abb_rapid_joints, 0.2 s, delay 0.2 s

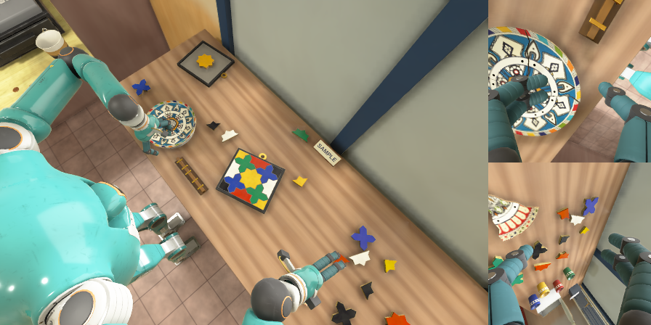R joints 104 117 -88 124 63 -63 42, 477 -517 996, 54 -36 -76, 83 10 55, 96, tips 0 -59 145, 12 58 146, -12 51 146. L joints 82 60 -53 134 -98 99 -67, 369 140 890, 8 -2 -100, -91 -41 -6, 66, tips 0 48 146, 12 -34 136, -12 -36 137. Torso joints 425. Base. Camera 389 -332 1636, 19 26 -94, 76 -65 -3
T_ROB_R: MoveAbsJ [104.5,117.4,-87.9,123.9,63.4,-63.2,42.4], vmax, fine, tool0;
T_ROB_R: g_MoveTo 96.4;
T_ROB_R: Set_thumb [0.0,-58.9,145.3];
T_ROB_R: Set_index [11.5,58.4,146.1];
T_ROB_R: Set_middle [-11.5,50.9,145.7];
T_ROB_L: MoveAbsJ [81.6,60.5,-52.7,134.2,-97.9,98.5,-67.1], vmax, fine, tool0;
T_ROB_L: g_MoveTo 66.2;
T_ROB_L: Set_thumb [0.0,48.2,145.6];
T_ROB_L: Set_index [11.5,-34.3,136.1];
T_ROB_L: Set_middle [-11.5,-35.9,137.4];
Set_torso [425.1];
Set_base [0.0,0.0,0.0];

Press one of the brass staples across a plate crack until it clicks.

T_ROB_R: MoveAbsJ [104.7,117.5,-87.7,123.9,63.6,-63.2,42.2], vmax, fine, tool0;
T_ROB_R: g_MoveTo 96.1;
T_ROB_R: Set_thumb [0.0,-58.6,145.3];
T_ROB_R: Set_index [11.5,58.1,146.3];
T_ROB_R: Set_middle [-11.5,50.7,145.7];
T_ROB_L: MoveAbsJ [87.5,53.5,-57.5,130.9,-96.8,98.7,-44.6], vmax, fine, tool0;
T_ROB_L: g_MoveTo 33.4;
T_ROB_L: Set_thumb [0.0,30.4,129.5];
T_ROB_L: Set_index [11.5,-16.7,130.3];
T_ROB_L: Set_middle [-11.5,-17.8,130.5];
Set_torso [424.3];
